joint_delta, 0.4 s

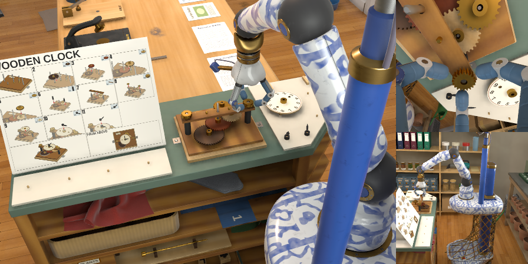R joints -42 26 -39 105 19 56 56, 491 84 996, -1 -1 -100, 48 -87 1, 38, tips 0 -27 132, 24 14 133, -23 13 133. Torso joints 549. Base. Camera -460 483 1788, 73 -19 -65, -29 -95 -5

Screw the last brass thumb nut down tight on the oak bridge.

R585477612500436487007499i500500500m500500500
